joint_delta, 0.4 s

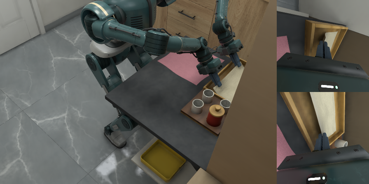R joints 101 -3 -119 90 -124 67 18, 529 65 38, 67 0 -74, 74 1 67, 2. L joints 82 60 -100 117 38 -60 -15, 526 249 37, 67 0 -74, 74 0 67, 2. Torso joints 312. Base. Camera 889 -865 1001, -46 49 -74, 73 68 0

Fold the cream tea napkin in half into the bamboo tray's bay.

R501500501501501500499512 L500500500500500500500509 B500500500
